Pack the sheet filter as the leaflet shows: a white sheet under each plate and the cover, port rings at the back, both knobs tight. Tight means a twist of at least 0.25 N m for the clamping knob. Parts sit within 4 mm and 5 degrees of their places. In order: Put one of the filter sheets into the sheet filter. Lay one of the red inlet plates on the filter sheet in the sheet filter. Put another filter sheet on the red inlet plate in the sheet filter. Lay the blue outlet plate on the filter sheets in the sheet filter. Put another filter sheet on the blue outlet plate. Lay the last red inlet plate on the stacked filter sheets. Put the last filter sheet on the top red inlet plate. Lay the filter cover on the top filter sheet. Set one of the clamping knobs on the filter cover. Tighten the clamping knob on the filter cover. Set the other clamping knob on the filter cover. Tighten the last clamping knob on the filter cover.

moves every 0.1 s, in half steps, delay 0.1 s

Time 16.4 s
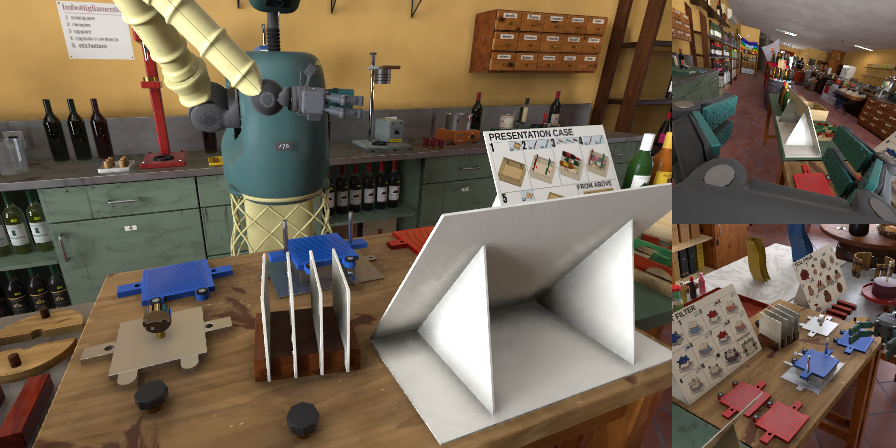C521 R516511506599506514514510401112e373424486

hold
B495500500
B482500500
B469500500
B464500500
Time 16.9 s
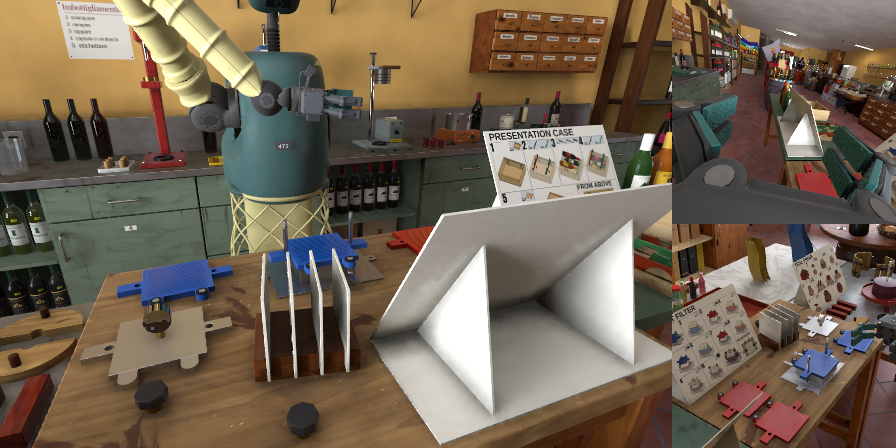C521 R515512510599506515514510402112e372424489

B470500500
B484500501
hold
hold
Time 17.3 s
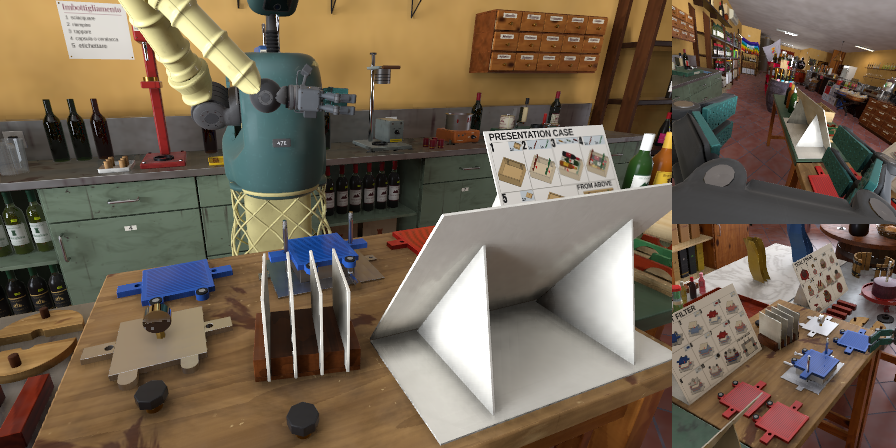C521 R512511521599506514514510401112e370424501

hold
hold
hold
hold
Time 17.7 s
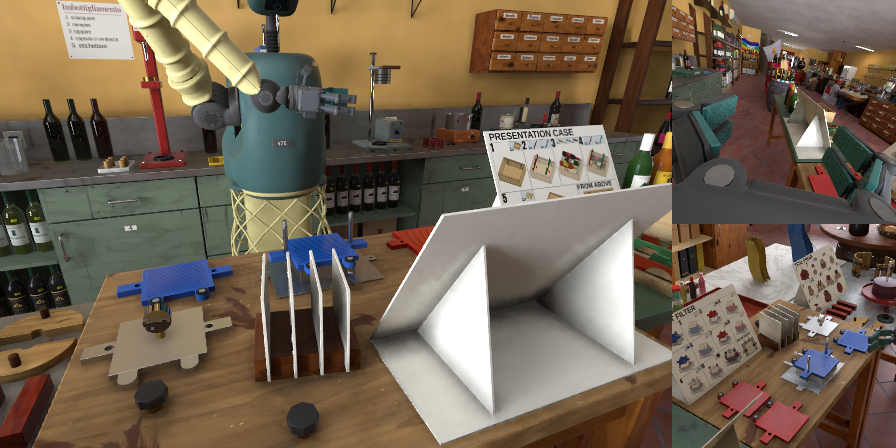C521 R512511521599506514514510401112e370424501

hold
R503500499
R506502492501500503500
R511506483501500507500e498504495
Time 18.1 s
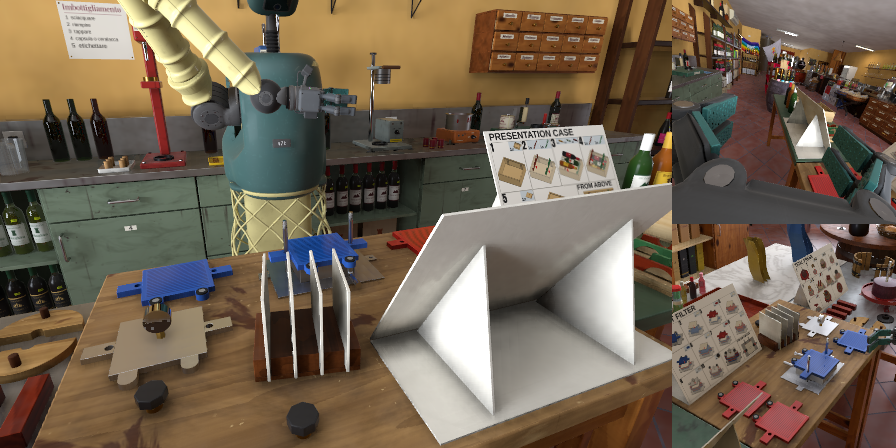C521 R513511520599506515514510401112e370424501

R515508476502500510500e497508492
R519510469501500512500e498510490
R522512462501500514500e497512489
R523514451502502517500e498514487
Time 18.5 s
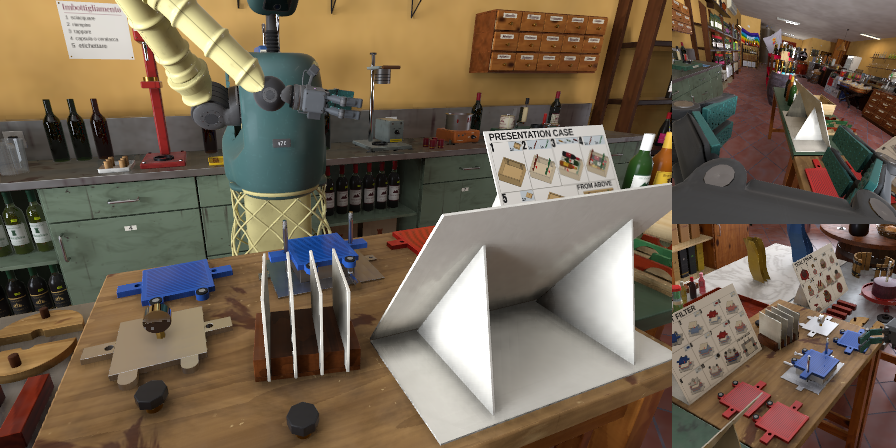C521 R516513514598514515513512402112e370425499

R524514441501504519500e497516485
R524514429500508521500e497516485
R522516419501512523500e498518483
R522514407500514525500e498518483
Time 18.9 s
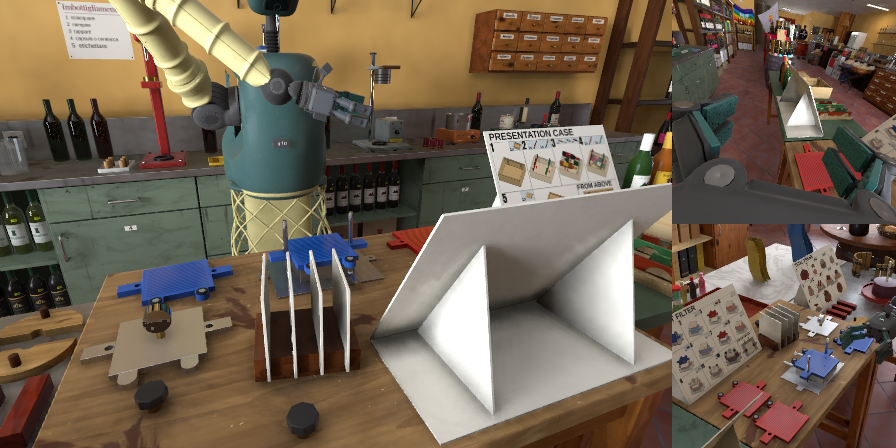C521 R521516500596528511507515401112e369430495

R516512396500518525500e499518484
R511508384502522526500e499518484
R503506375501528528500
R497502365499532527500
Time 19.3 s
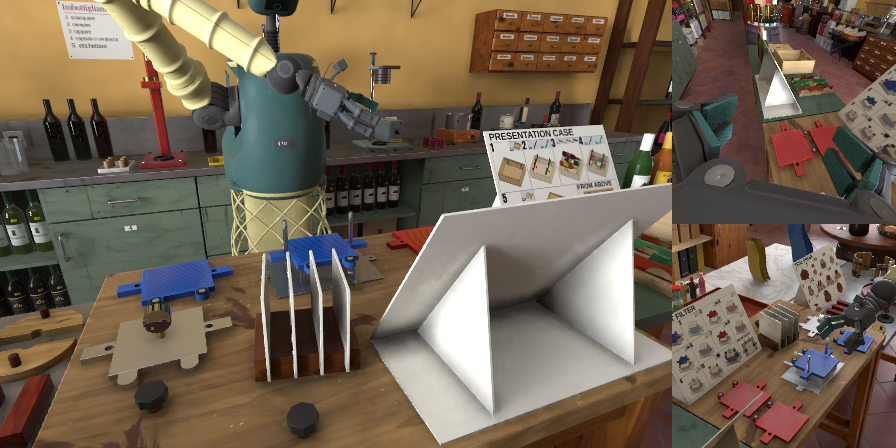C521 R524519476589545499490516402112e368436490

R486498359500536525500e501518485
R474494351501540523500e505510491
R466488351502544522500e506508492
R457484353500546521500e503514490
